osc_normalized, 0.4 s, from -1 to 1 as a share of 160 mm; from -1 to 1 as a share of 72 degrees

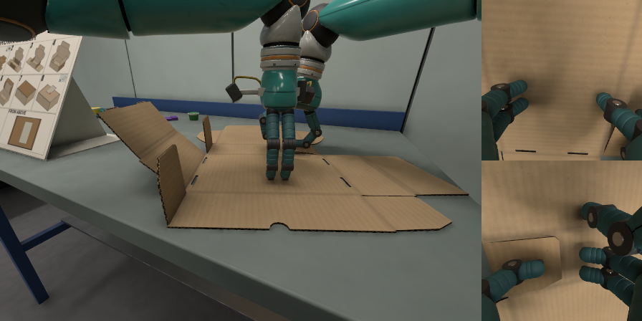R 632 -64 13, -1 22 -98, -1 98 22, 35, tips 0 -26 127, 12 26 131, -12 26 131. L 530 -34 19, -1 -1 -100, 100 3 -1, 80, tips 0 50 145, 12 -48 146, -12 -48 146. Base. Head 4 22. Camera 194 6 152, 93 6 -37, 6 -100 0

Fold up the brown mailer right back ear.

[-0.014, -0.104, 0.414, -0.029, 0.000, 0.002, 0.42, 0.000, -0.004, 0.006, 0.000, 0.000, 0.000, 0.000, 0.000, 0.000, 0.000, 0.000, 0.000, 0.000, 0.000, 0.000, -0.25, 0.000, -0.002, 0.007, 0.000, 0.000, 0.000, 0.000, 0.000, 0.000, 0.000, 0.000, 0.000, 0.000, 0.000]
